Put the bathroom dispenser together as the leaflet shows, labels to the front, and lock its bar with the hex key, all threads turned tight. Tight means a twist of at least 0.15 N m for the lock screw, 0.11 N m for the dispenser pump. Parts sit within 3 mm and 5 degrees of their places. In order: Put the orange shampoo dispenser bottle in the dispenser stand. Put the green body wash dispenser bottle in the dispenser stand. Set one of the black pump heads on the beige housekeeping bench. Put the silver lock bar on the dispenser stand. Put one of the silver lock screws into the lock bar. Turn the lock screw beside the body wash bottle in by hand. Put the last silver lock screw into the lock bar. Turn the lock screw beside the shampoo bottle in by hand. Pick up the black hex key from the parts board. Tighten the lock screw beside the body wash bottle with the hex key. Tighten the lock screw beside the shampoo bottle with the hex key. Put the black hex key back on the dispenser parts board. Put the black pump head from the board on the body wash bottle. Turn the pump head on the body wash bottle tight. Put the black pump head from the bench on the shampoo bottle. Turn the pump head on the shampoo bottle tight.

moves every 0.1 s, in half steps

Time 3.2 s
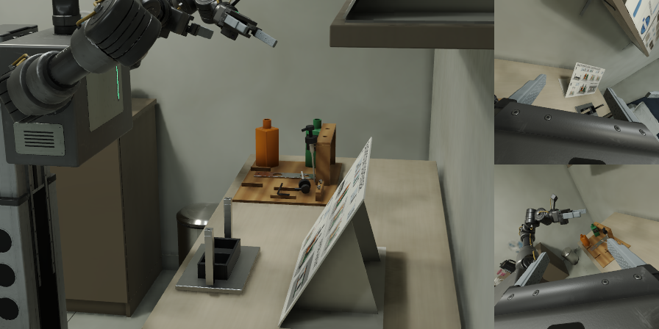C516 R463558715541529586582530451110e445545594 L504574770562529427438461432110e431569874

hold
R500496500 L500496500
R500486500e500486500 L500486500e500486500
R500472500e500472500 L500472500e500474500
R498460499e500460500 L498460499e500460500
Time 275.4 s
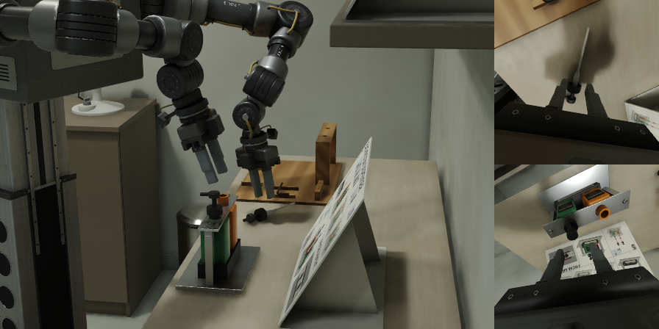C516 R481628646533594497529493595048e428545599 L505670735517598495569484429033e523568783

L504518499
L505528498
L505538498499500502500
L507540498e496518494
L506536500
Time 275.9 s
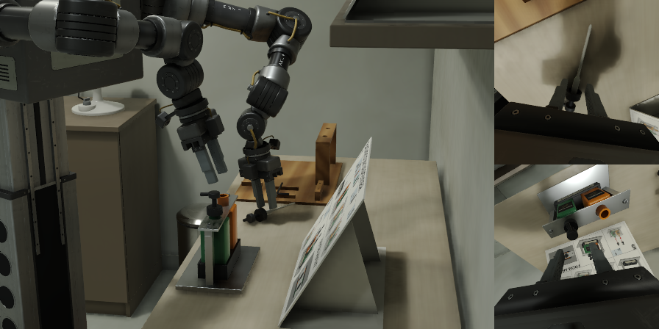C516 R481628646533594497529493595048e428545599 L507678735516599495569485429033e522572783

L504526499
L502518501
L501510498
hold
L500500500
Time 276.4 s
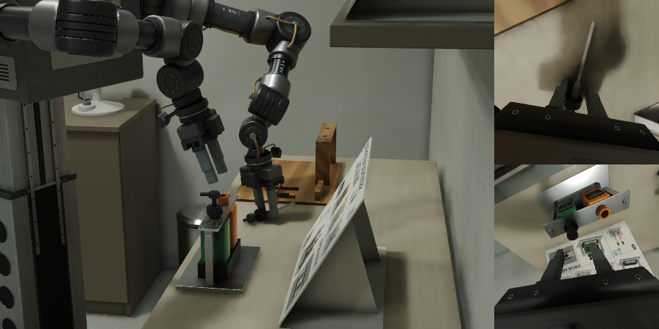C516 R481628646533594497529493595048e428545599 L508682735517598495569485429033e521575782

hold
hold
L500500500500500500466
hold
hold
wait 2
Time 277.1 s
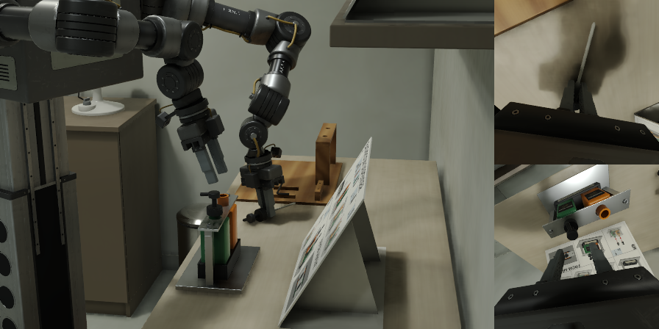C516 R481628646533594497529493595048e428545599 L508682735517598495569485429011e521575783

hold
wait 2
R497496501496490499500 L500492500
R497490503492478497500 L499482497499502502500
R497482509485454495500 L500462487497504503500
R495476515479434493500e496468499 L501446473494506506500
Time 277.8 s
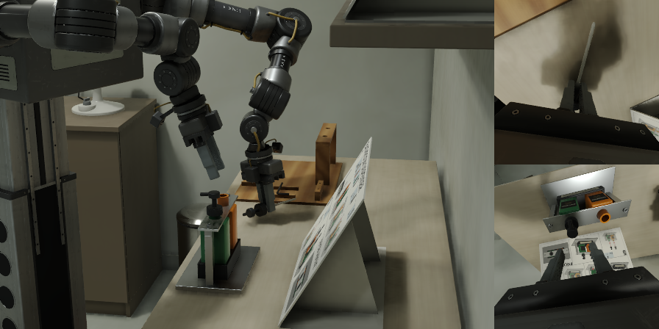C516 R480625647536593497507500600048e428543598 L508677733515599493568484428010e522572783

R493470519472416490500 L501432449488512515500
R492464518466404488500 L500424428484516522500
R491462520463402489500 L497420410482520528500
R493462521462400487500 L493418398481524531500e513454475
R493462521458400485500 L486418394482526534500e514458460
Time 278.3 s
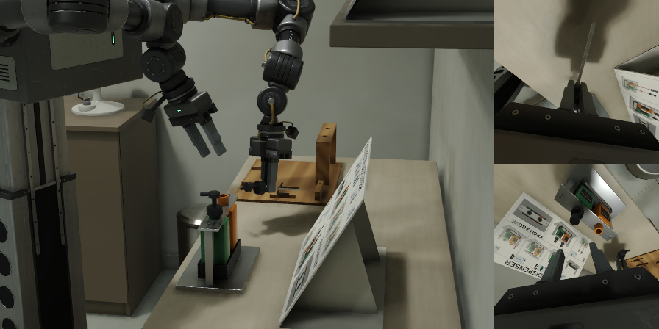C516 R479616652545589503433531568048e426534597 L507657713491597478558487420010e524561782

R491464520457400483500 L479416391481524536500e513462451
R491462520455404482500 L471418395484524535500
R491462520453404482500 L466418397486524535500
R491462520452406479500e490470499 L461420399489524537500
R491464520452408479500e487470495 L457420400492524535500
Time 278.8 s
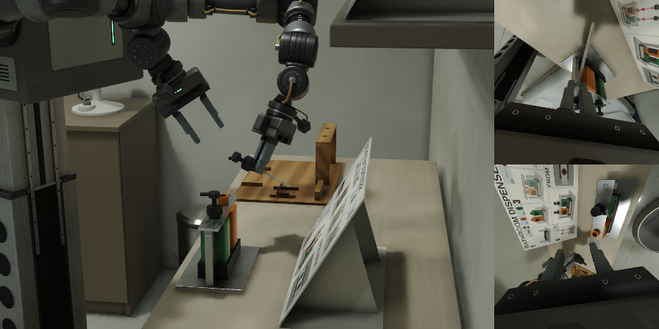C516 R476607657554584510419555481048e423527596 L499637686457586473543493410010e527554766

R492466518454416480500 L450420402494524536500
R490470516460428482500 L444422406494522534500
R492478510471448486500 L447430416497520533500
R495486507480466491500 L450440430496518528500
R499494504491484495500 L464456451499514521500
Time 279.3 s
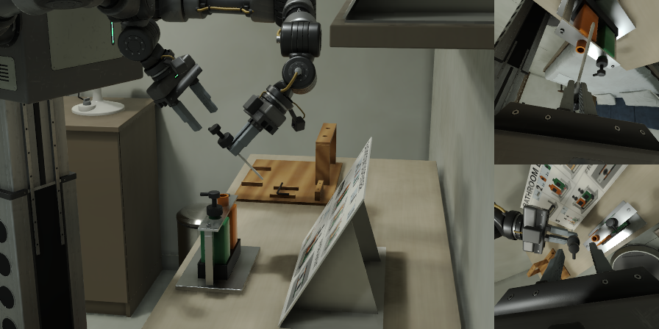C516 R475601660558580514447550431048e420523595 L485619665431570481527500404010e524550742

L478472471500508513500
L492488487
L497496497
hold
hold
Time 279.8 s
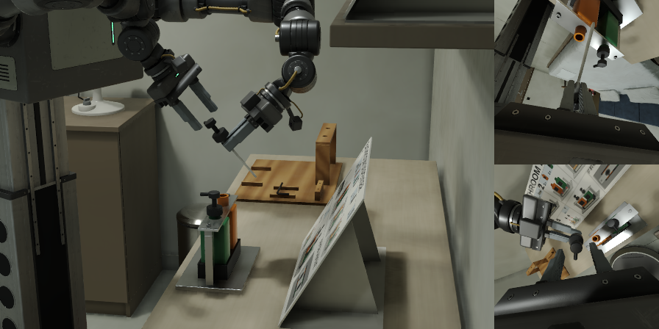C516 R475601661559580515448551431048e420523594 L484616663428567482525501403010e523550737

hold
R502504501
R508510503500502500500
R513518505502502501500
R520524505502502501500
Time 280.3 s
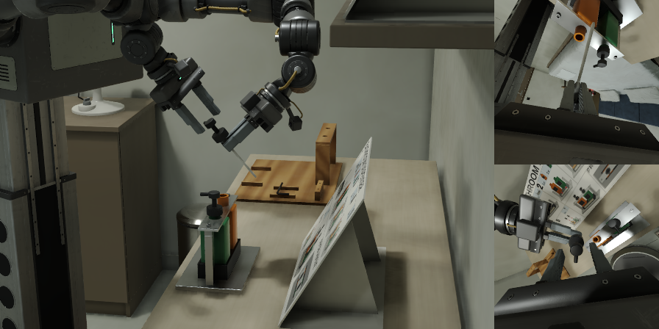C516 R477603661558580515447551432048e421525595 L484616663428567482525501403010e523550737

R524530504502502501500
R526534505502502501500
R521530505
R515522505
R509512503
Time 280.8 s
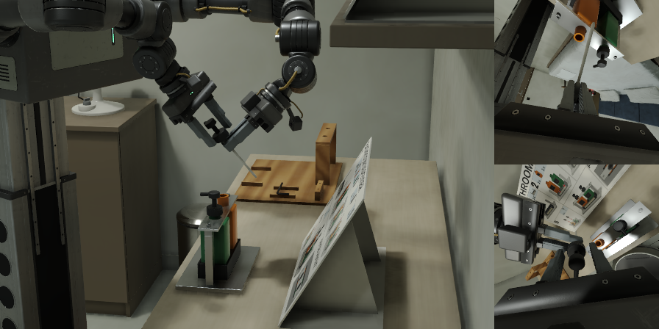C516 R482610662558580515446551433048e424533596 L484617663428567482525501403010e523550737

R506506502
R502502501
hold
hold
R500500500501500498460
R500500500501500498460
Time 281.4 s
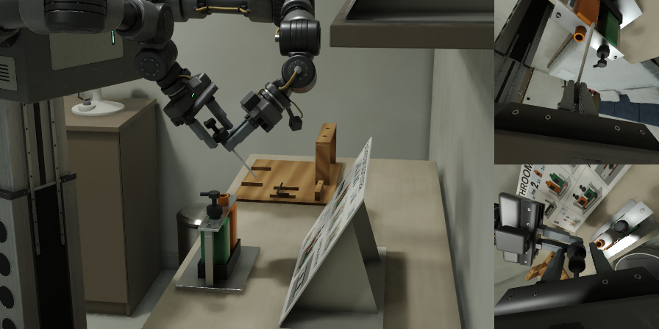C516 R483611662559580515447552433046e425534596 L484616663428567482525501403010e523550737

R500500500500500500460
R498498499500500500467
hold
R499500502
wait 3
L500500500500500500523
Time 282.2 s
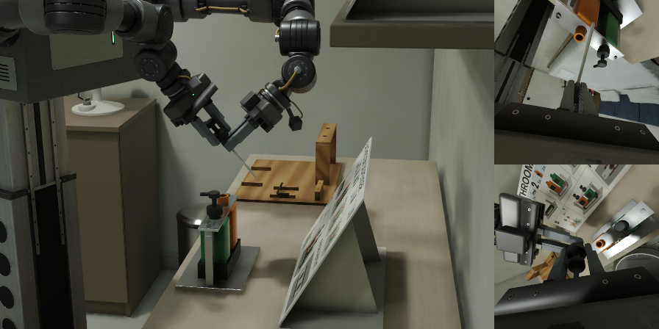C516 R483611662559579515447552433032e425534596 L484617663428567482525501403010e523550737

hold
hold
hold
hold
hold
L504496501
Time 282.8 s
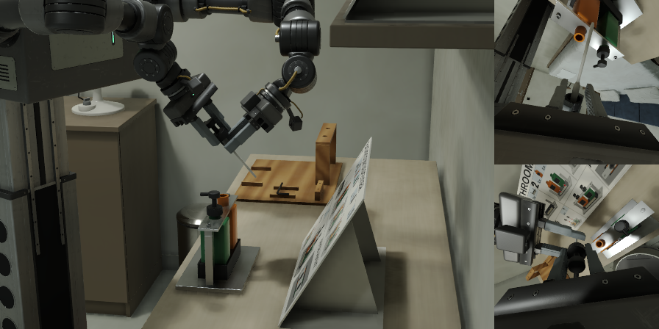C516 R482611662559579515447552433032e425534596 L484617663428567482525501403033e523550737

L513488505
L531478513498498495500
L552470527495496490500
R497498501497496503500 L573472547495494479500
R494498504490490505500 L584482568493490466500
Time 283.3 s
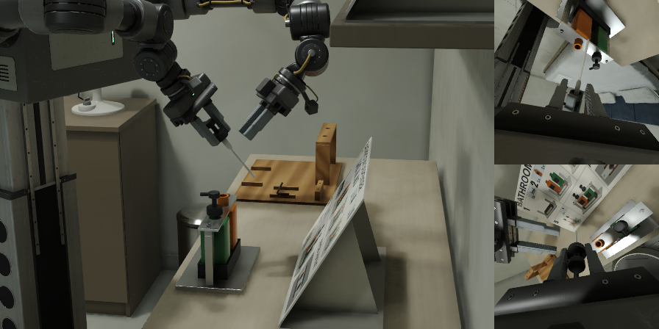C516 R482611662558580515447551432032e425534596 L496611669436574478527495404033e525544744

R488500509478478507500 L589496586491488454500
R481502512464462511500 L585506602491486446500
R476502515454448518500 L579514614498486440500e496464626
R471502515448438522500 L568516619504486440500
R469504515450436523500 L560514625510488440500
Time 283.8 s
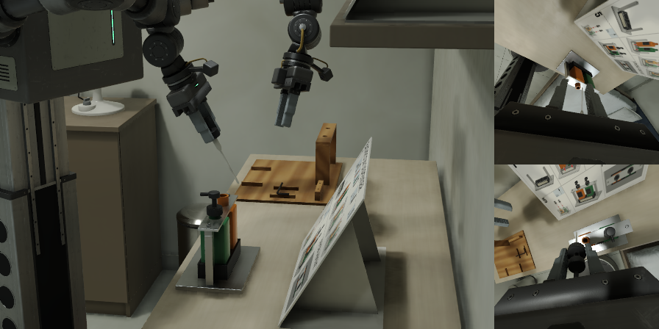C516 R477612666542591505478515404032e431524607 L516613697481593470532477408033e525535774

R471508511457440521500 L552514630519488441500
R478508507466454518500 L541512625522490444500
R486506504476470513500 L532510615523490451500e487478538
R493504502489484507500 L521506592521492463500e490468516
L512504563517494476500e494468500
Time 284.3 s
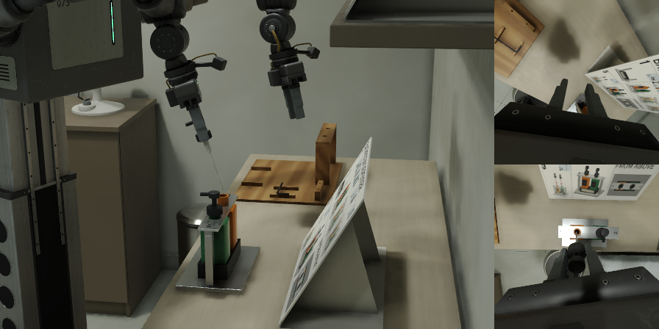C516 R473613668531595495508493401032e436519619 L525616725523596486530479407033e522530790

L505502534511496487500e498484493
R499500497500500500500
hold
hold
hold
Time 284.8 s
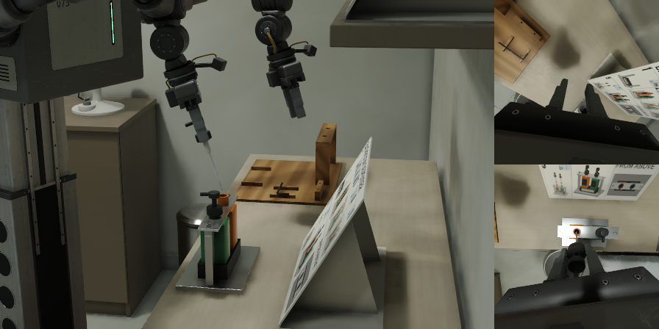C516 R473613667530595495508493401032e436519619 L526616728527596489530481407033e521528789

hold
hold
L497500497
hold
hold
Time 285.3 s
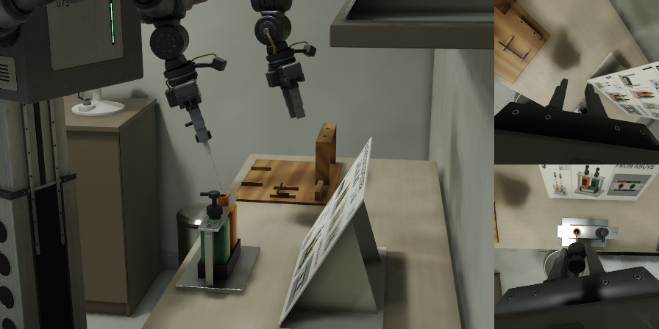C516 R473613667531595495508493401032e436519619 L525616727527596489530481407033e522528789

hold
R500502500
R502508501499500502500
R506518500499500504500
R511526498499500508500e509518505
R518540498503500516500e512526508
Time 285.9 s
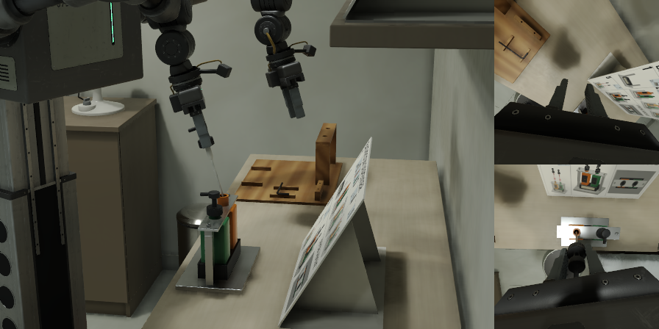C516 R474617667526596495508493401032e438521620 L525616727527596489530481407033e522528789

R525552496503500522500e516540510
R529562495504500525500e520552515 L500500500
R529566495505500527500
R522560497505500523500
R516554497502500518500
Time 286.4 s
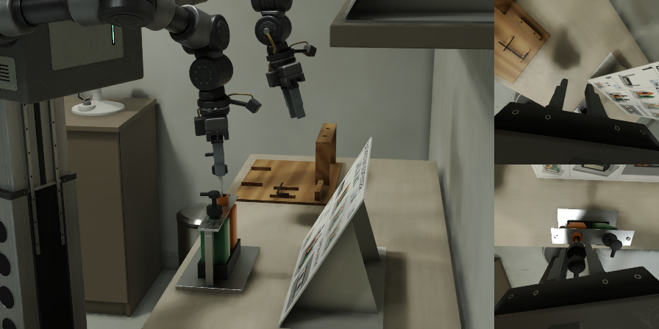C516 R481633666505600499509499400032e443534625 L526616727527596489530481407033e521528789

R509538499500500511500
R504522499500500506500
R503510499
hold
R500500500
hold
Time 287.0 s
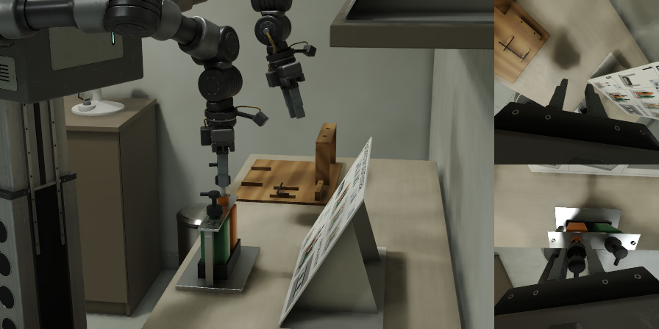C516 R482637666501600499509499400032e444538628 L525616727527596489530481407033e521528789

hold
R500500500
R500506500
R500510500
R498512499
R498512499
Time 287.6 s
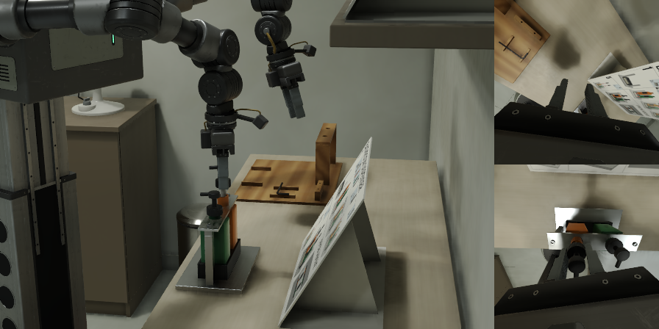C516 R482639666501600499509499400032e445540628 L525616727527596489530481407033e521528789

R498512499
R500512500
R500512500
R500512500
R500510500
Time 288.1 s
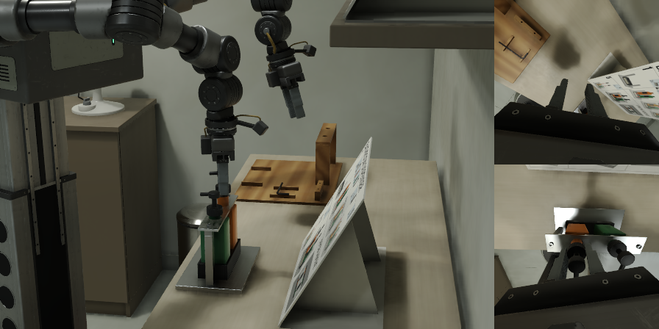C516 R482642666501600499509499400032e445542628 L525616727527596489530481407033e521528789

R498510499
R498508499
R498508499
R498508499
R497510501
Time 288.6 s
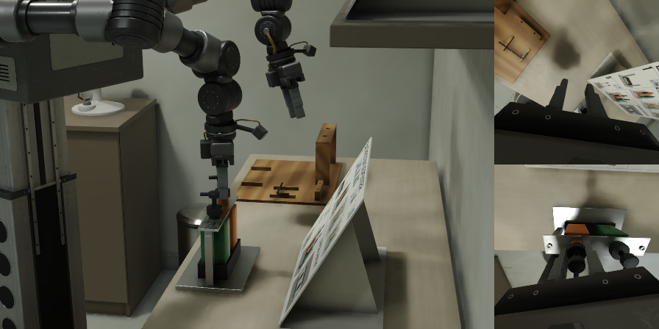C516 R482645666501600499509499400032e445544628 L525616727527596489530481407033e521528789

R500510500
R500508500
hold
hold
R500504500500524500500
R500506500500552500500
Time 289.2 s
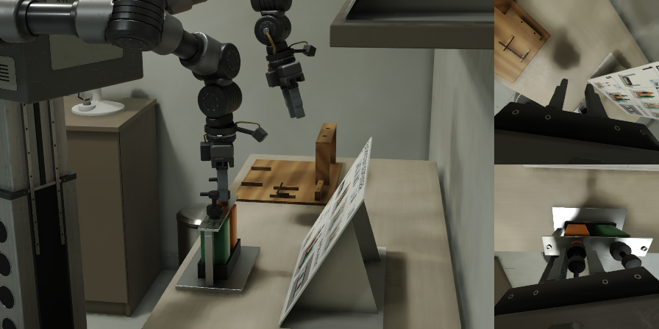C516 R482646666501600499504499400032e445545628 L525616727527596489530481407033e522528789

R498506499500586500500
R498506499500608500500
R498506499500622500500e493534489
R498506499500624500500e498526495
R498506499500626500500e499514497
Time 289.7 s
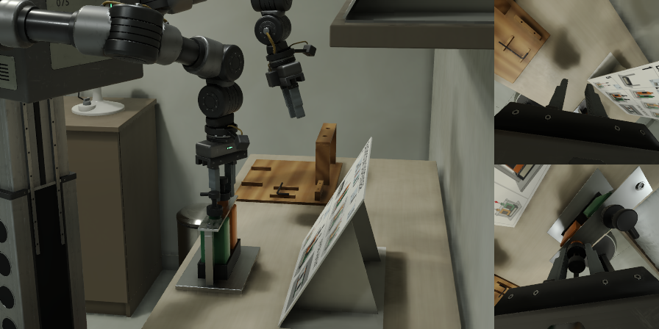C516 R482646666500600499423499436032e444552626 L525616727527596489530481407033e522528789

R498506499500626500500e500504500
R497506501500626500500e500508500
R497506501500626500500e498502499
R497506501500626500500e498502499
R497506501501626503500e500504500
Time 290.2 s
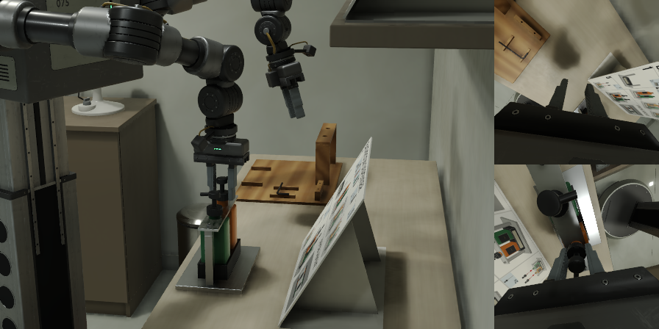C516 R482646666500600499408500539032e444552626 L525616727527596489530481407033e522528789

R497506501501626503500e500504500
R497506501502626501500e499510496
R497506501500624500500e499508497
R497506501502620501500e499514496
R497506503502602501500
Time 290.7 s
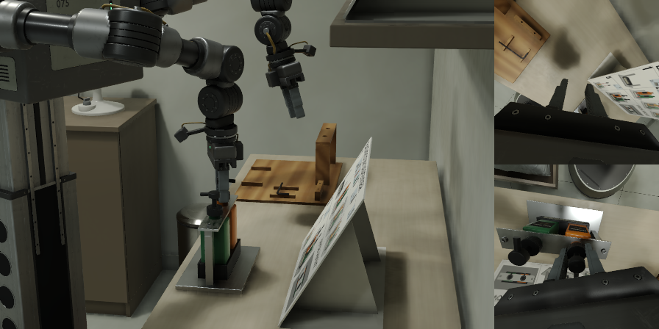C516 R482646666500600500491500600032e444553625 L525616727527596489530481407033e521528789

R497506503501574503500
R497506501501542503500
hold
hold
hold
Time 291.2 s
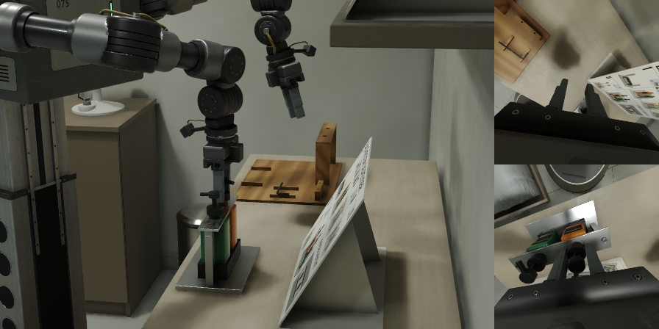C516 R482646666500600500525500597032e443556624 L525616727527596489530481407033e521528789

R500500500500500500500
hold
hold
hold
R500500500500500500535
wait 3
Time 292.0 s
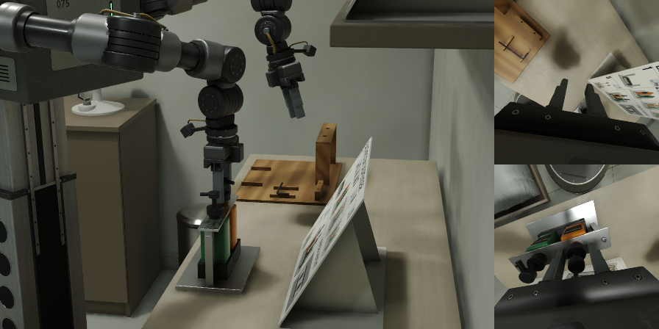C516 R482646666500600500525500597050e443556625 L525616727527596489530481407033e521528789

hold
R498500499
R498500499500492500500
R497502501502470501500
R497504501502442501500
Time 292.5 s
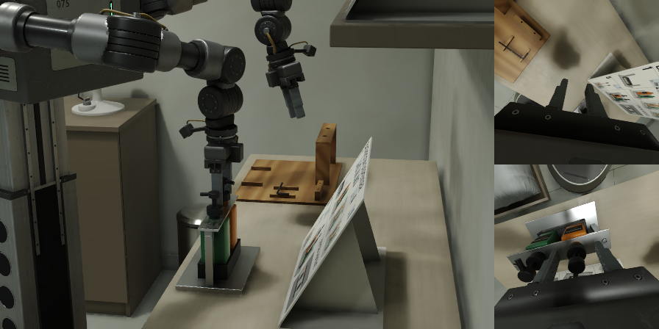C516 R482646666500600501517499599067e443556624 L525616727527596489530481407033e521528789

R498502499500410500500
R500500500499390497500e507466511
R502498501501382498500
R500498500500380500500
R501498498500378500500
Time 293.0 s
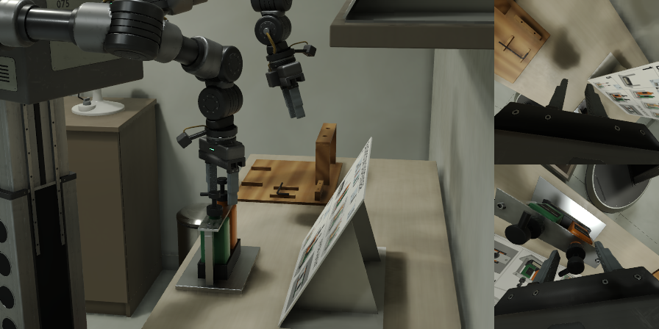C516 R482647666500600500432499574067e444549627 L525616727527596489530481407033e521528789

R501500498501378498500e504464518
R501500498501380498500
R500498500500380500500e503480510
R500498500500380500500e501498498
R500500500500380500500e501502498
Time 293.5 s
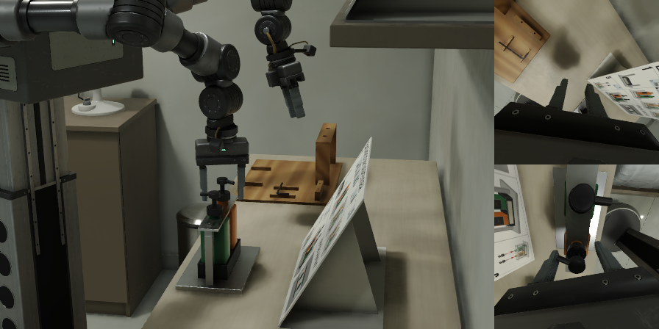C516 R482646666500600500403500476067e445543629 L525616727527596489530481407033e521528789

R501502498500378500500e500504500
R500500500500380500500e500502500
R500498500501380498500e499496497
R500498500501380498500e500494500
R498500499500380500500e500504500
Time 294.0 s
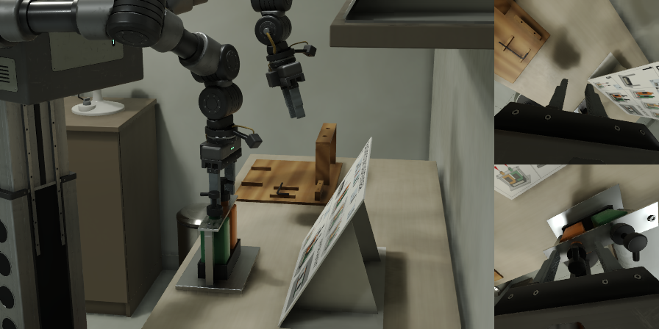C516 R482647666500600500474500403067e445543629 L525616727527596489530481407033e521528789

R500500500500378500500e500506500
R500502500500380500500e500502500
R500500500500378500500e500498500
R497500501500378500500e500498500
R498498499500380500500e500496500
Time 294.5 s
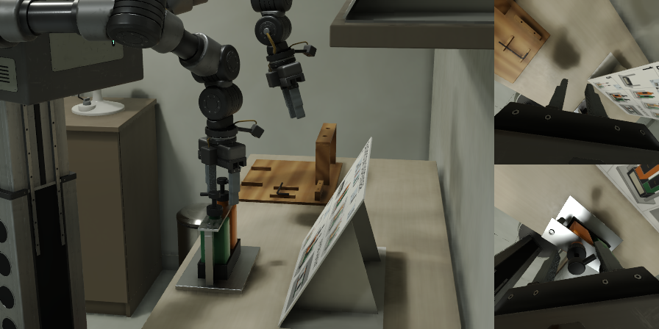C516 R482647666500600500572500431067e445543630 L525616727527596489530481407033e521528789

R501498498500380500500e500500500
R500500500502378501500e500500500
R500500500502380501500e500498500
R500500500500388500500
R500500500500412500500
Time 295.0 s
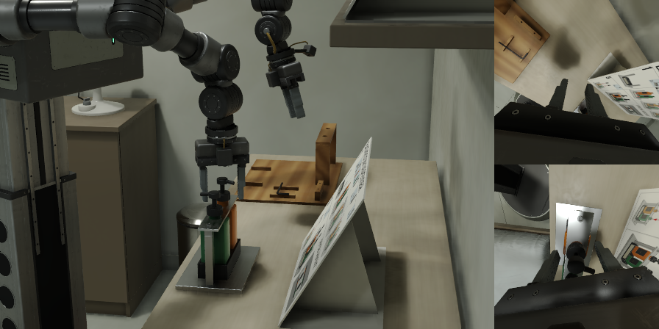C516 R482647666500600500596500528067e445542630 L526616727527596489530481407033e522528789

R500500500500440500500
R498500499500470500500
R498500499500490500500
hold
hold
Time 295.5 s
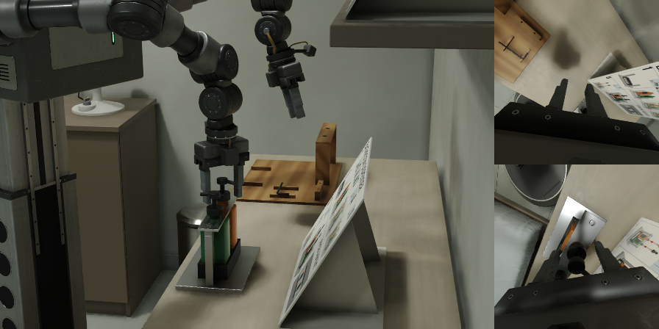C516 R482647666500600500585500553067e446540632 L525616727527596489530481407033e522528789

R500500500500500500460
R500500500500500500460
R500500500500500500460
R500500500500502500460
R500500500500500500462
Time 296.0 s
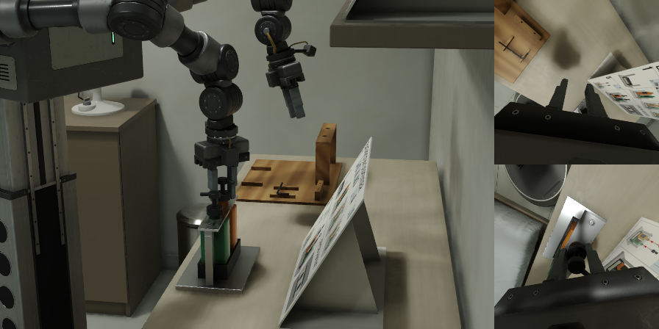C516 R482647666500600500585500553032e446540632 L525616727527596489530481407033e522528789

hold
R500500500500502500500
R498500499500520500500
R498500499500544500500
R500500500500574500500
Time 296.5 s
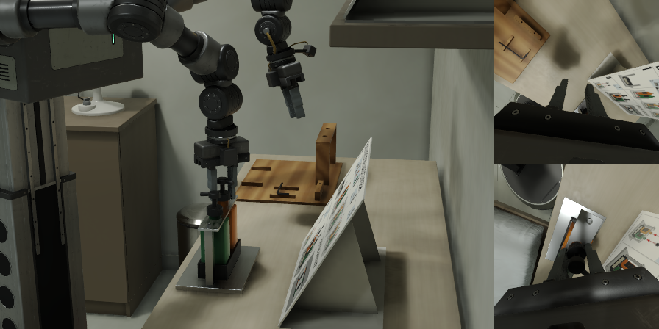C516 R482647666500600500591500541032e446541631 L525616727527596489530481407033e522528789

R500500500500600500500
R500500500500616500500
R500500500500618500500
R500500500500618500500
R499500502500620500500
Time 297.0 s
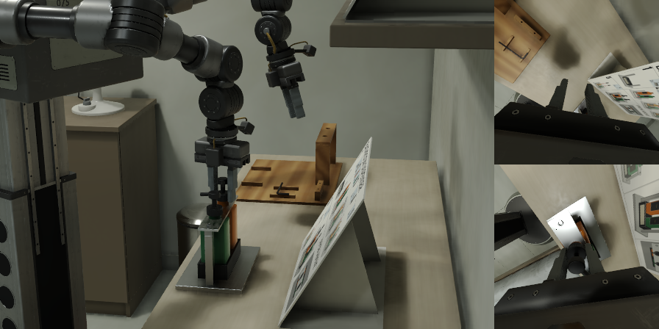C516 R482647666500600500585500448032e444549627 L525616727527596489530481407033e522528789

R497500501500620500500
R500500500500620500500e496520492
R500500500500620500500e501512498
R500500500500620500500e502502501
R499500502498620499500e499500502
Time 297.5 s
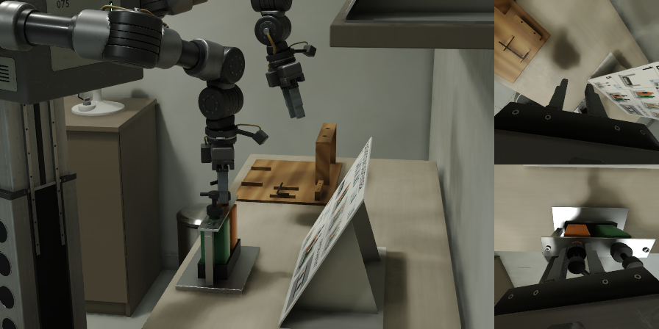C516 R482647666500600500497500400032e444554625 L525616727527596489530481407033e521528789

R500500500500620500500e500498500
R500500500500622500500e500498500
R500500500500620500500e500500500
R500500500500618500500e502502501
R500500500500618500500e502506501
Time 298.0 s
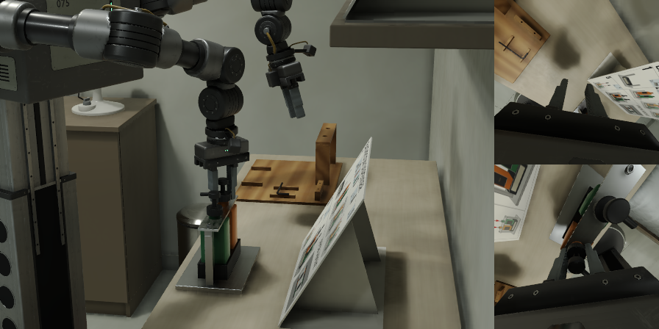C516 R482647666500600500412500453032e444554625 L525616727527596489530481407033e521528789

R500500500500620500500e500496500
R500500500500620500500e500498500
R500500500500620500500e500500500
R500500500500620500500e502502501
R498500499500618500500e501504498
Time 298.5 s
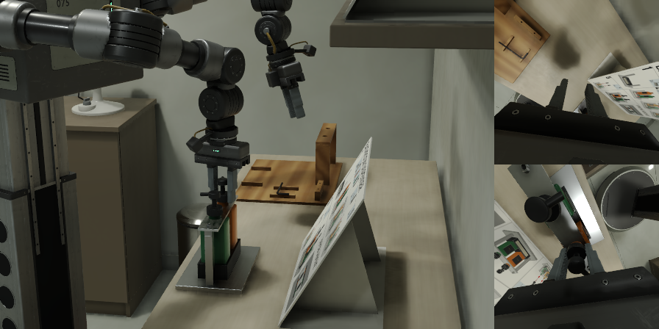C516 R482647666500600500415500553032e444554626 L525616727527596489530481407033e522528789

R498500499500620500500e499498497
R500500500500620500500e500500500
R500500500500618500500e503496503
R499500502500600500500
R500500500500576500500
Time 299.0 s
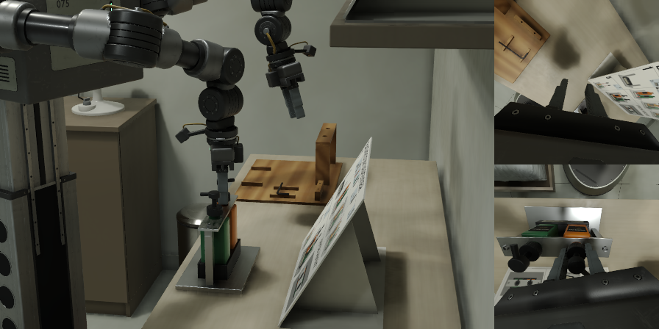C516 R482647666500600500500500600032e444554625 L525616727527596489530481407033e521528789

R500500500500544500500
R500500500500520500500
hold
hold
R498500499500498500535
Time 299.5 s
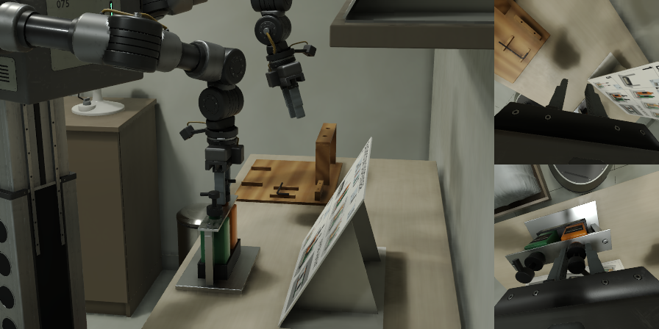C516 R482647666500600500520500598032e444556625 L525616727527596489530481407033e521528789

hold
hold
hold
hold
hold
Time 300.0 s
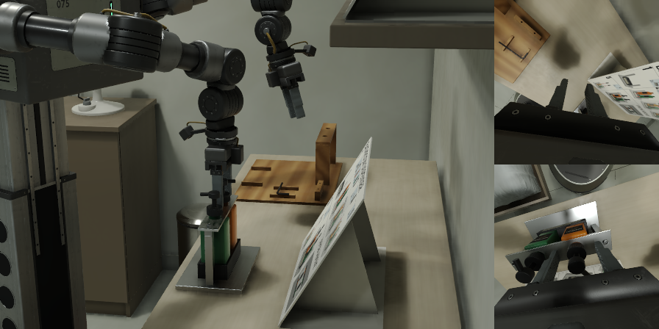C516 R482647666500600500520500598067e444556625 L525616727527596489530481407033e521528789

hold
R500500500500482500500
R500498500500458500500
R500498500500426500500e502478505
R500500500501402498500
R500500500500388500500e507468511
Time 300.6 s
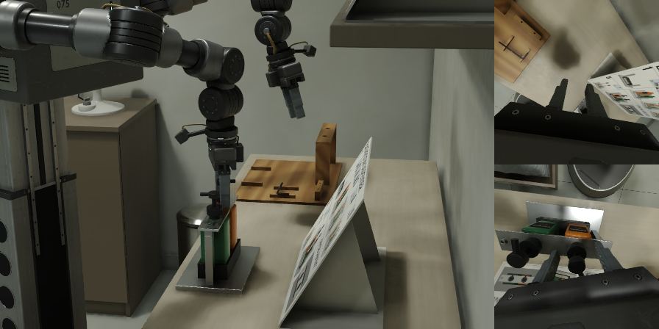C516 R482647666500600500474500597067e444552626 L525616727527596489530481407033e521528789

R500498500500384500500
R502498501500384500500e505466515
R502498501502384501500
R500500500500384500500
R498500499500384500500e502484507
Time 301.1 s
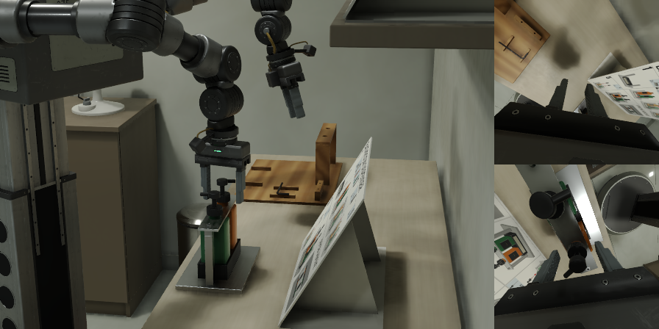C516 R482647666500600500404500527067e445544629 L525616727527596489530481407033e521528789

R498500499500384500500e500500500
R500500500502384501500
R500500500500384500500e501498498
R500500500501384498500e499500496
R499500502500382500500e501502498
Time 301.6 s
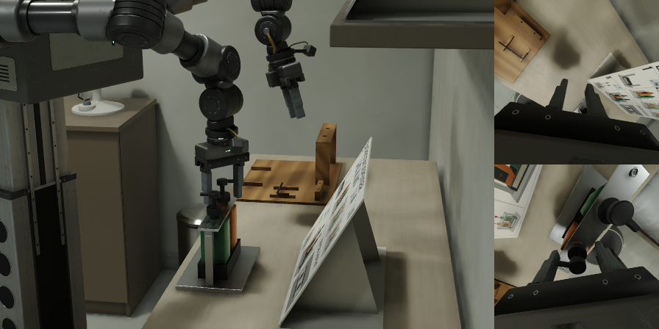C516 R482647666500600500426500432067e445544630 L525616727527596489530481407033e521528789

R500500500500382500500e501498498
R500500500500382500500e500502500
R500498500500386500500
R500498500500402500500e500498500
R500500500500426500500
